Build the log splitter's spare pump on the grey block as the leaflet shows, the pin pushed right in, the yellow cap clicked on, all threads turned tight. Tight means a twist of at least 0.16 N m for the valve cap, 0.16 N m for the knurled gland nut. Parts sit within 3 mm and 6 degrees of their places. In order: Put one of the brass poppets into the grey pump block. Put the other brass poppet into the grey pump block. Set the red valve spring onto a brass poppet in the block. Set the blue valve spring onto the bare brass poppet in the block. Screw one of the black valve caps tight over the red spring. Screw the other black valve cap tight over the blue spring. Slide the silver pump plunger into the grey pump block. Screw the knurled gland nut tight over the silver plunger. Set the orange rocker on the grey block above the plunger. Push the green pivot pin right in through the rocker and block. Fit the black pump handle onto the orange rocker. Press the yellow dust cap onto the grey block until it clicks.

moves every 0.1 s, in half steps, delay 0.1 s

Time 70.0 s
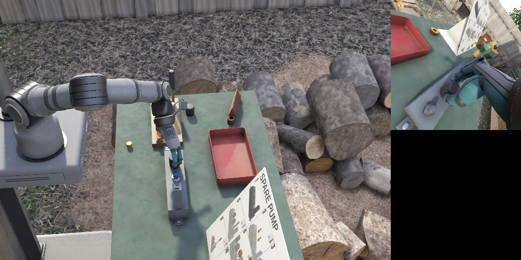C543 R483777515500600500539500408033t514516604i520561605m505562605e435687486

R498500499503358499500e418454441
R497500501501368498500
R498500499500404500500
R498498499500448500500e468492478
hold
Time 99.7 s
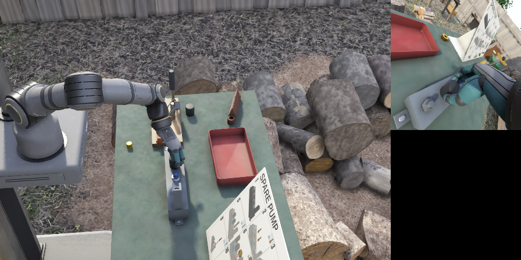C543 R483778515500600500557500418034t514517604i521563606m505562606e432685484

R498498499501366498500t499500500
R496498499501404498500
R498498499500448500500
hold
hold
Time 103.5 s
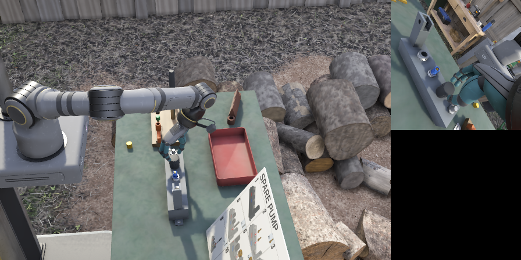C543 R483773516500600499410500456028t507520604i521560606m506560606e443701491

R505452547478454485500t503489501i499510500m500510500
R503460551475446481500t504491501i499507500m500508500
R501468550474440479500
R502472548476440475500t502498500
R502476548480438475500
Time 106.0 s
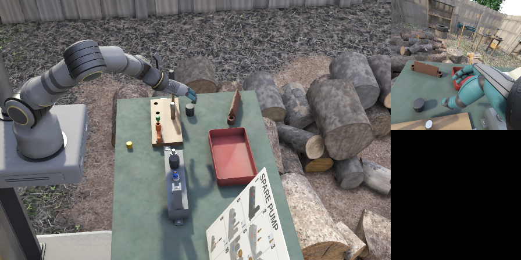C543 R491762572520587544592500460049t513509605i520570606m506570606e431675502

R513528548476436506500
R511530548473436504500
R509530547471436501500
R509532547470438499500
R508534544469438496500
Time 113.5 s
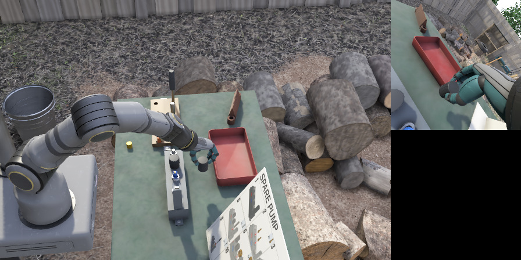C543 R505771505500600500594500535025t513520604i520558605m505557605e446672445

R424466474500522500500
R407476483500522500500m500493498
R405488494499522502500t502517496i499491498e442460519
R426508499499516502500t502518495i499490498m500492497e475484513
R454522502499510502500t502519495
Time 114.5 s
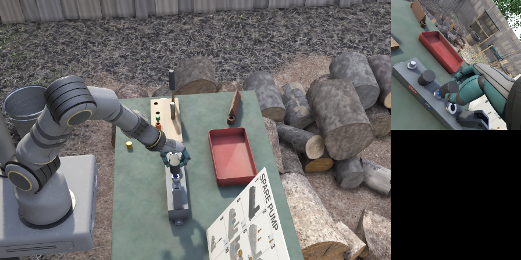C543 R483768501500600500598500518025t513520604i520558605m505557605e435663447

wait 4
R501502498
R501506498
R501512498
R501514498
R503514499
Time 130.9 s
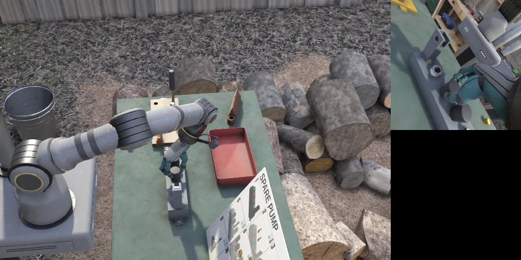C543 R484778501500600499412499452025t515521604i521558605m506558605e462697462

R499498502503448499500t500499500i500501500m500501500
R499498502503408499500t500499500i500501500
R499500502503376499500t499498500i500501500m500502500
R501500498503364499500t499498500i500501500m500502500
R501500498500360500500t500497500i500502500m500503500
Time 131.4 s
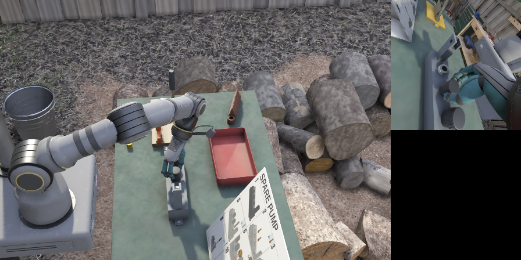C543 R483778502500600500447500415030t515519604i521561606m506560605e460695466

R501498498500360500500m500503500
R501498498500362500500m500501500
R501498498501362498500t499499500
R501498498501362498500t498500500
R499498497500362500500i499500500e466440451
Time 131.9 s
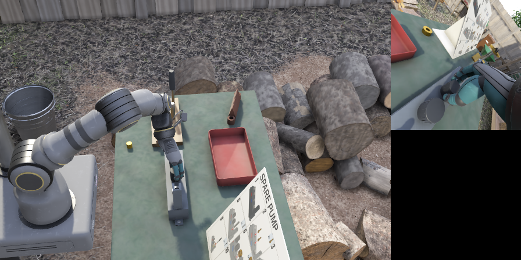C543 R484778502500600500542500409034t515516604i521562606m506563605e455685465

R499498497500362500500
R499498497500364500500
R501498498502362501500
R499500497502370501500e458460435
R497500497500406500500
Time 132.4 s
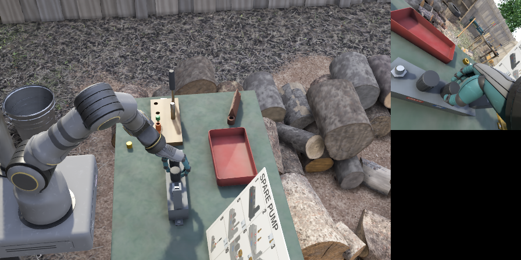C543 R484778502500600500599500486034t513516604i520563606m506562605e447672454

Rt499500500
R500498500500482500500
hold
hold
hold
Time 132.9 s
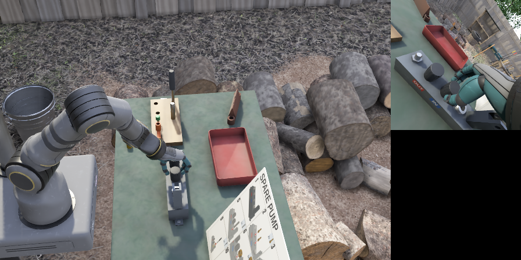C543 R483778502500600499598500518034t513516604i520563606m506562605e443669448

R503500499502502501500t500505500i500494500m500495500
hold
R501500498500504500500t500505500i500494500m500494500
R501500498500506500500i500498499m499498499
R501500498500512500500t501511498i499495499m499495498
R501500498500520500500t502518495i499492498m499492497
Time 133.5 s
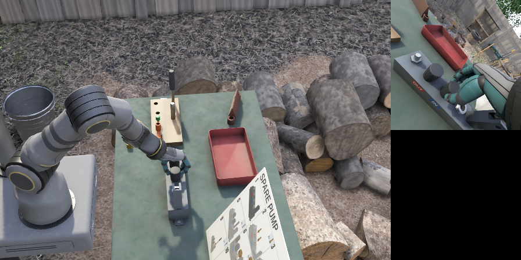C543 R483778502500600500599500516027t512518605i520558606m506559606e444669448

R501500498500554500500t502519495i499491498m500492497
R503500499500592500500t502520494i499489497m500490497e530528543
R501498498500620500500
R500500500498632499500
R498500499497636501500i498491498
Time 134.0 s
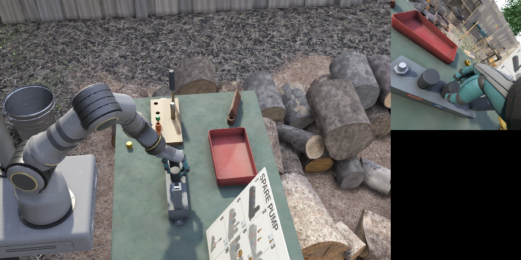C543 R484778502500600501596500473025t512520605i521556605m505557605e447673454

R498500499497636501500e540562554
R498498499499636502500
R497498501499636502500t503518495i498491497m500491497
R497498501499636502500t503516495m500492497
R497498501497636501500t502516496i498492498
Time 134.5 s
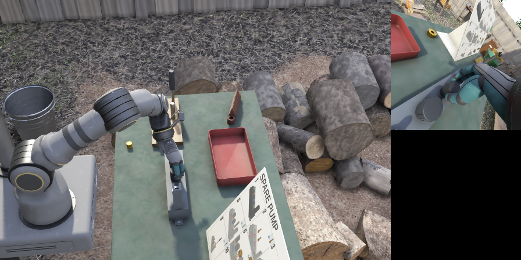C543 R484778502500600501531500405025t512520604i520557606m505558606e455685465

R497498501498634499500
R499498502500634500500t501517495i498489497m500491496
R499498502500634500500
R499498502500628500500
R499498502500592500500t500518495m499490497
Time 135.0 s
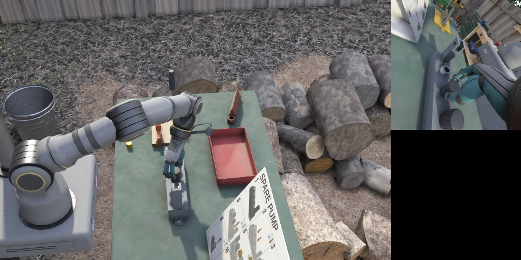C543 R484778501500600500439500421025t514521604i520558606m506558605e460695466

R499498502502552501500
hold
hold
hold
R500498500500500500500
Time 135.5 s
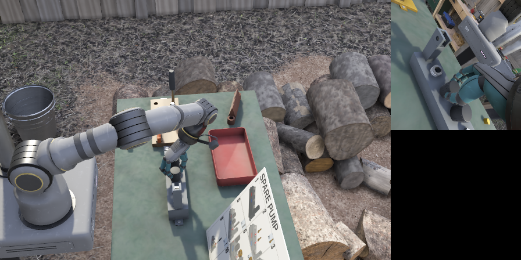C543 R484778501500600500412500452025t514521604i520558606m505558605e461697462

hold
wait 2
R500498500500500500500
hold
hold
Rt499518495m500491497
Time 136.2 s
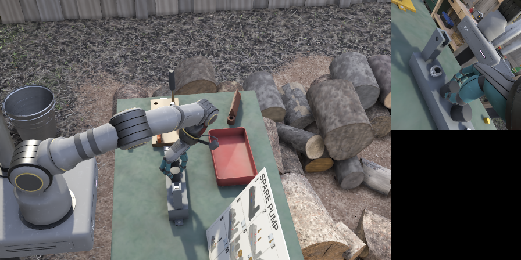C543 R484778501499600499411499454025t514521604i520558606m505558605e461697463

Rt499517495
R499498502503496499500t499508498i499495499m500496499
R498498504503490499500t501500500i500501500m499500500
R498498504503460497500t500499500m500501500
R498500504503420499500t500499500i500501500m500502500
R499500502503386499500t499498500i500502500m500502500
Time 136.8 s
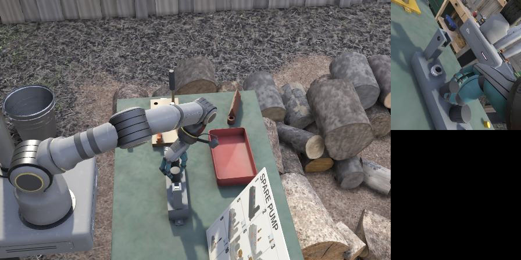C543 R484778502500600500417500444028t514519605i520560606m505559606e461697463

R500500500501368498500t499497500i500503500m500503500
R501498498501362498500
R501498498501360498500t500498500
R502498496500360500500
R502498496500362500500
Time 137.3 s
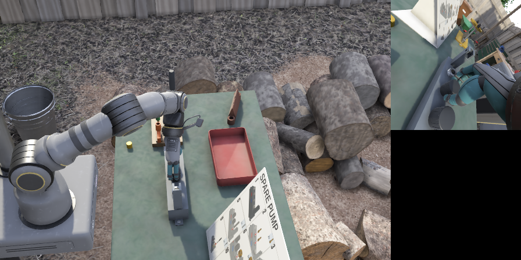C543 R484778502500600500496500400034t513516605i520563606m505562606e458690467

R501498498500362500500t499500500
R499498497500362500500i500499499
R499498497500362500500e464442448
R499498497500362500500
R501500498502362501500
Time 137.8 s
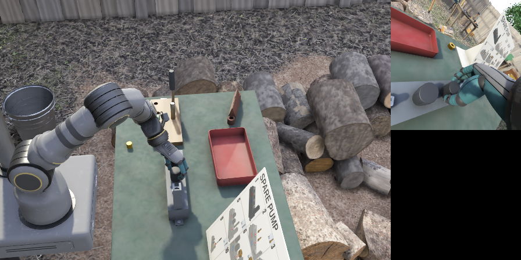C543 R484778502500600500582500443034t513516605i520562605m505562606e451677461

R500500500502364501500
R496500498502390501500
R497498497500432500500t500501500
R499498497
hold
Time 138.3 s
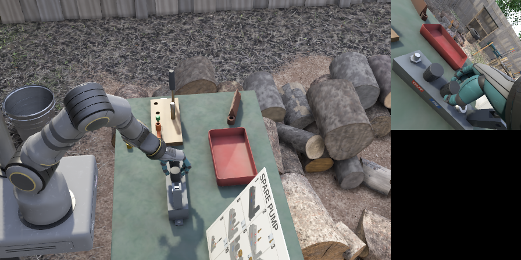C543 R483778502500600499599500517034t513516605i520562605m505562606e443669450

hold
Rt500501500m501498499
R503500499502502501500t500505500i500496500m501494499
R503500499502504501500
R501500498500506500500t500505500i500496500m500495500
R501500498500508500500t500501500m499500500
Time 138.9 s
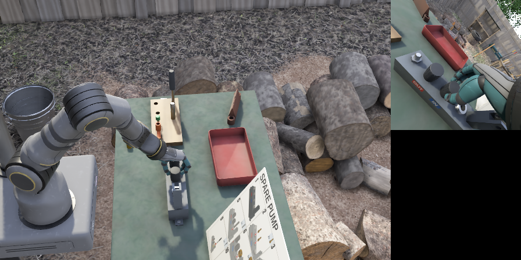C543 R483778502500600500598500518028t513519605i520559605m506559605e443669449

R500500500500510500500t500508498i499498500m499497499
R501500498500520500500t501515496i499495499m499493497e509508504
R501500498500554500500t502520494i499493498m500490496
R503500499500592500500i499493498
R501500498498620499500t502519494i499492498m500490497
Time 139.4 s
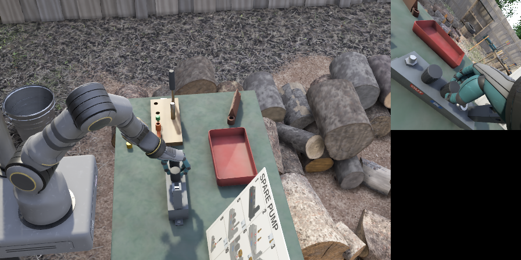C543 R483778502500600500600500498025t513521604i520557605m505558605e444670451

R501498498498632499500e542550559
R498498499497634501500t502520494
R498500499499636502500
R498500499499636502500
R498498499497636501500
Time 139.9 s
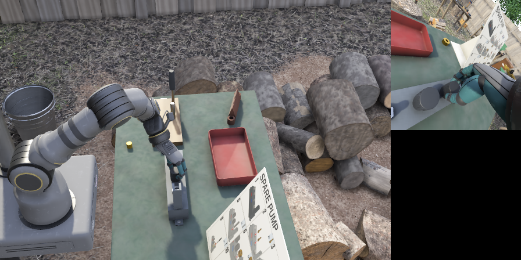C543 R484778502500600501558500418025t512521604i520557605m506558605e452679462

R497498501497636501500
R497498501497634501500
R497498501500634500500
R497498501500634500500
R499498502500636500500
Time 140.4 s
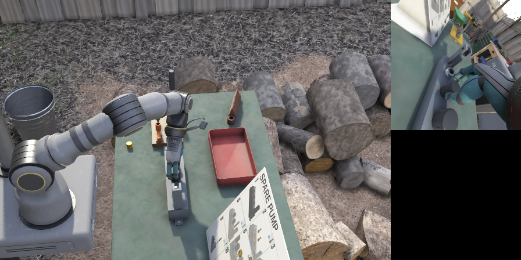C543 R484778501500600500464500407025t513521604i520558605m506559606e458691468

R499498502500628500500
R499498502500592500500t500518495m499489496
R499498502502550501500
hold
hold
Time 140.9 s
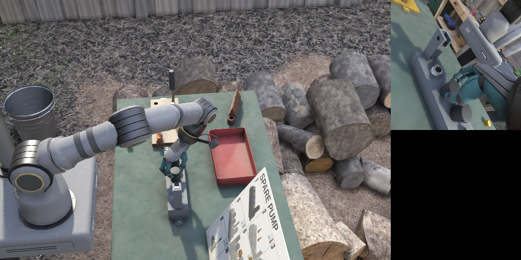C543 R484778501500600499413499451025t514521604i521558605m505559605e461696464

hold
R500498500500500500500
hold
hold
hold
R500498500500500500500
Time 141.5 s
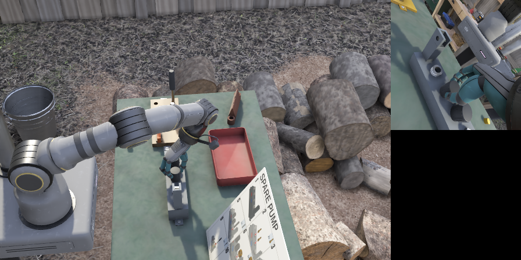C543 R484778501499600499412499453025t514521604i521558605m505559605e461697463

hold
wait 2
Rt499517495
R499498502503494499500t499508498i499496499m500495498
R498498504503482497500t501500500i500501500m500500501
R497500503503446497500t500499500m500501500
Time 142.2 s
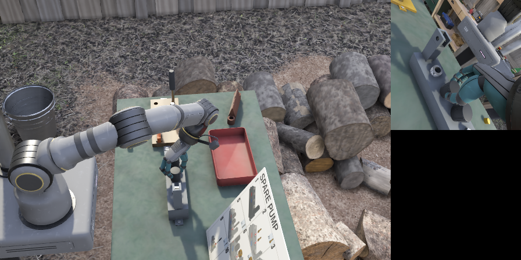C543 R484778501499600499412499452026t513521604i521558605m505559606e461697464

R497500501503406497500t500499500i500501500m500502500
R499500502503376499500t499498500i500502500m500502499
R501500498502364501500t499498500i500502500m500503500
R501498498500360500500i500502500m500502500
R501498498500360500500
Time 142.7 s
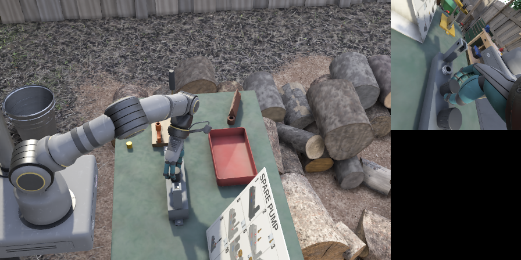C543 R483778502500600500455500411031t514518605i521562605m505562605e459693468

R501498498501362498500t499499500i499500500
R501498498501362498500
R502498496501362498500
R499498497500362500500m500499500
R499498497500362500500
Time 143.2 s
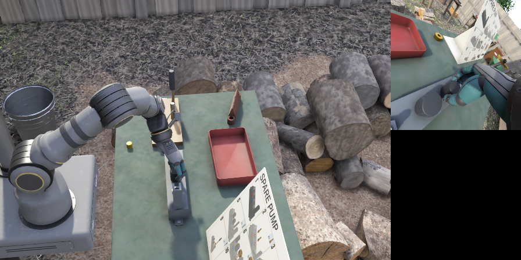C543 R484778502501600500560500420033t513517605i520562605m505563606e453681465

R499498497500362500500e458446441
R499498497500362500500
R498500499500370500500
R498500499502408501500
R498500499502450501500
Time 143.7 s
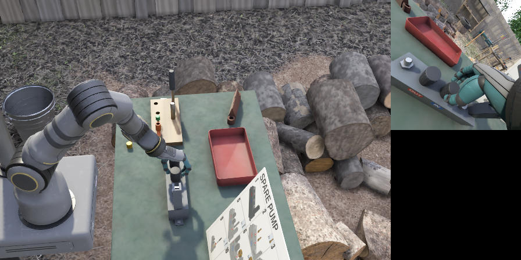C543 R484778502500600500600500504033t513516605i520562605m505562606e444670453

hold
hold
R503498499500500500500
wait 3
Rt500505500i500495500m500494500
R501500498500502500500
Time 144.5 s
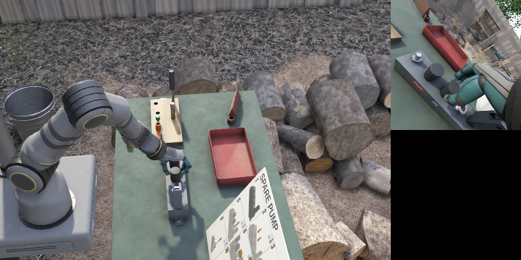C543 R483778502500600500598500518033t513516605i520562605m505562606e442668451

R501500498500504500500t500505500i500495500
R501500498500508500500t500504499i500499500m500498499
R501500498500510500500t501512497i499496499m500495498
R501500498500520500500t501519495i499493498m500491496
R501500498500554500500t501519494i499492497e517516520
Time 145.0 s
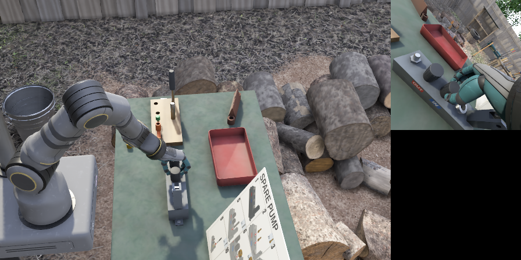C543 R483778502500600500599500515027t513519605i520558605m505558606e442668451

R503500499500592500500t501517496i499493498m500491497
R501500498500620500500t501514497i499495499m499492498
R499500497499632502500t501515496
R498500499497636501500t502518495i500494499m499491497
R496500498497636501500t502520494i500493498e543562548
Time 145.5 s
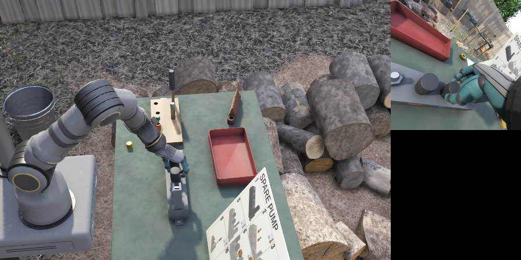C543 R484778502500600501589500455025t512519605i519557605m505558605e448674459

R496500498497634501500i499492498m500490496
R496500498499634502500
R497498501499634502500m500489496
R497498501500634500500
R497498501500634500500
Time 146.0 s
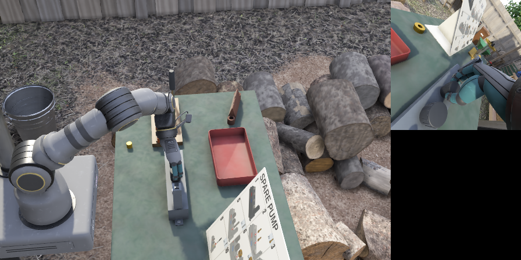C543 R484778502500600500512500401025t513521604i520557605m505558606e455686467

R497498503500636500500
R497498503499636502500
R498498504499628502500
R498498504502592501500
hold
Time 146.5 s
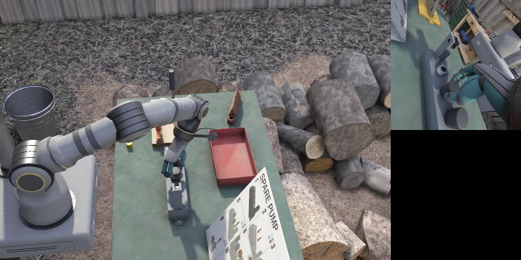C543 R484778501500600499425499434025t514521604i520558605m506558606e460695466

R498498504503518499500
hold
hold
hold
R500498500500500500500
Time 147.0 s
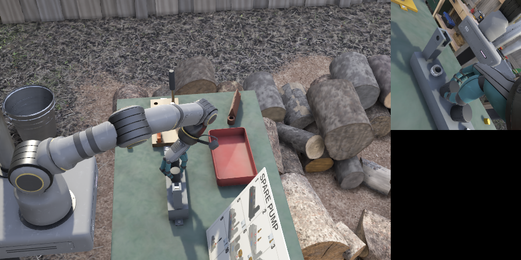C543 R484778501500600500412500452025t515521604i520558605m506558606e461696464

Rt498518495
hold
hold
R500498500500500500500
hold
hold
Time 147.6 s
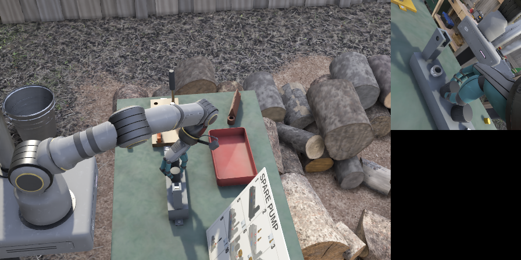C543 R484778501499600499412499453025t514521604i520558605m506558606e461696464

hold
R499498502503494499500t499513497i499493499m500492498
R498498504503482497500t500504499i500498499m500498499
R498500504503446497500t500499500i500501500m500501500
R498500504503406499500t500499500i500501500m500501500
R499500502503376499500t499498500i500501500m500502500
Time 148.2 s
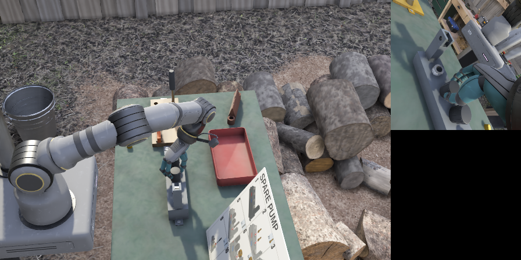C543 R484778501500600500420500440028t515519604i520560605m506559606e461696464

R500500500503364499500t499498500i500502500m500503500
R501498498501360498500t499497500m500503500
R501498498500360500500i499501500
R501498498500360500500t500499500
R501498498500362500500t499500500
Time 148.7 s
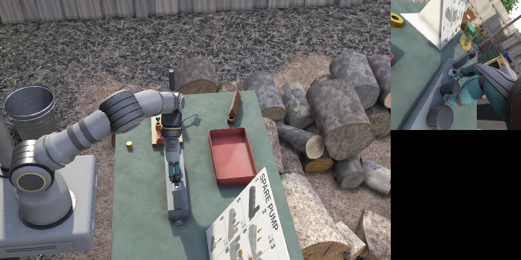C543 R484778502500600500494500400034t514516604i520562606m506562606e456688468

R501498498501362498500
R500498496501362498500
R499498497500362500500
R499498497500362500500e458446441
R500498500500364500500
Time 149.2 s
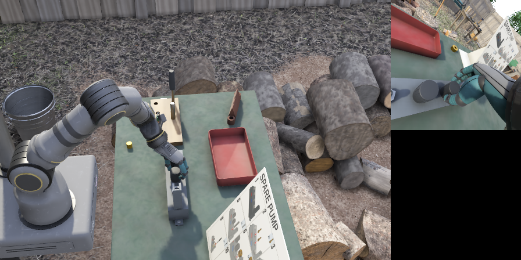C543 R484778502500600500586500449034t513516604i520562606m506563606e449675461

R501500498502370501500
R499500497502406501500
R497500497
hold
hold
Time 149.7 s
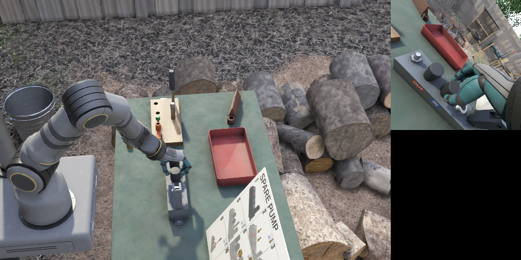C543 R483778502500600500598500518034t513516605i520562606m506563606e442668451

R503498499500500500500
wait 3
Rt500505500i500494500m500494500
R501500498500502500500
R501500498500504500500t499505500i500494500m500494499
R501500498500508500500t500504499i500498499m500497498
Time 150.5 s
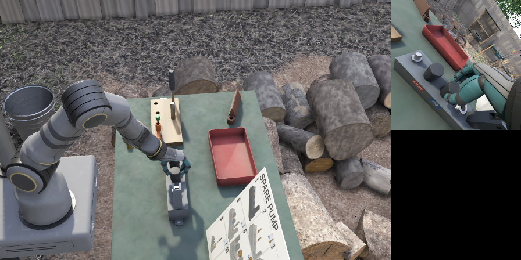C543 R483778502500600500598500518028t513518605i520559606m506559606e442668451

R500500500500510500500t501512497i500495498m499494497
R500500500500520500500t502519494i499491497m499491496
R502500501500554500500t502520494i499490497m499490496e517514520
R503498499500592500500m500490497
R501498498500620500500t502520494
